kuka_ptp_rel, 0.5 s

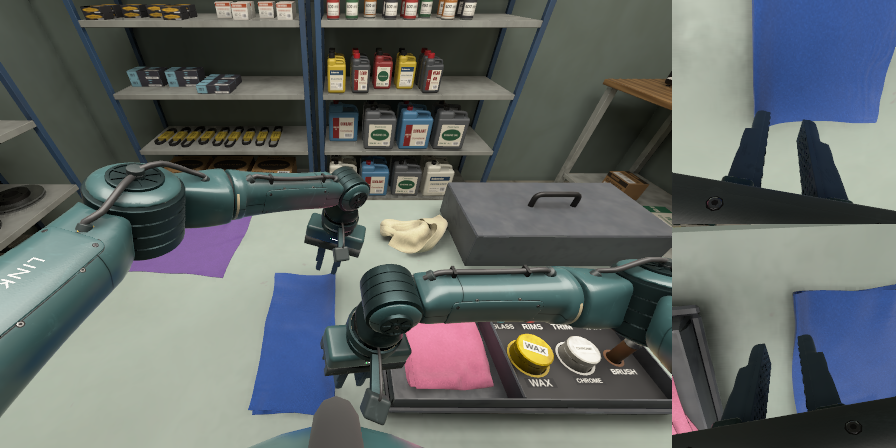R joints 66 29 -89 123 66 -82 83, 306 -21 72, -1 19 -98, -17 97 19, 23. L joints 87 0 -108 57 89 -81 48, 540 20 71, 3 19 -98, 19 96 19, 23. Torso joints 429. Base. Head 0 40. Camera 114 0 547, 77 0 -64, 0 -100 0

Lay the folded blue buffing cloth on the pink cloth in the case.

R: PTP_REL {A1 5.65, A2 -2.53, A3 -1.77, A4 -5.01, A5 5.68, A6 -1.87, A7 -19.27}
R: GRIP(34.5)
L: PTP_REL {A1 2.97, A2 16.87, A3 -0.19, A4 20.66, A5 -0.88, A6 4.37, A7 -14.10}
L: GRIP(34.4)
SET_torso({t1 -3.9})
